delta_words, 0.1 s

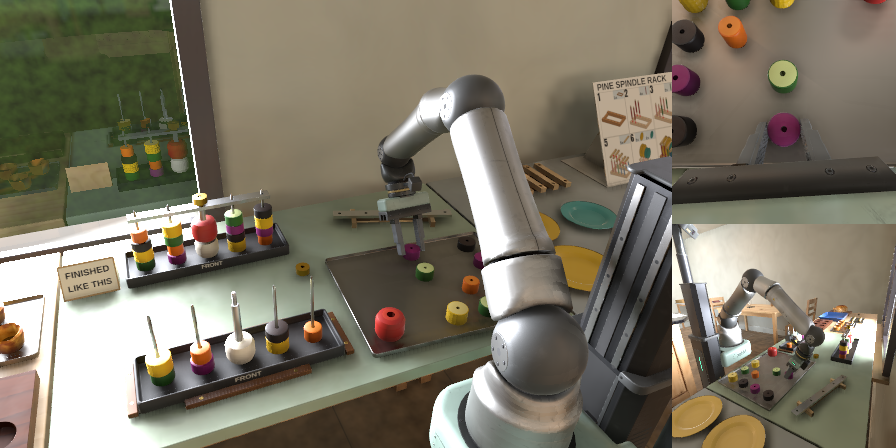R 177 686 985, 18 86 -47, -93 0 -37, 39. Base. Camera 718, 0 53 85, 100 -1 0

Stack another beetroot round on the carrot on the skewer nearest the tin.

R left 4 up 32 near 6 tipaway 0 close 3
